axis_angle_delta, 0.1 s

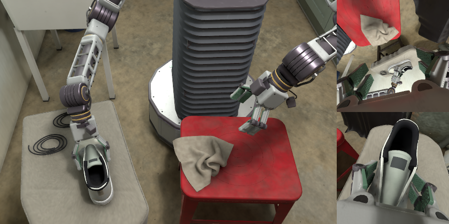R 599 -475 65, 57 17 -80, 28 -96 0, 85. L 601 -11 280, 1 -52 -85, 100 1 0, 112. Camera 1181 -262 996, -64 4 -76, 6 100 1

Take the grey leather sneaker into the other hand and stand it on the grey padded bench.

right position: 0.0 0.0 -0.3; rotation: 0.59 0.79 0.15 0.1; gripper: 11.2
left position: 0.1 -0.1 -0.1; rotation: 0.71 0.70 -0.07 0.1
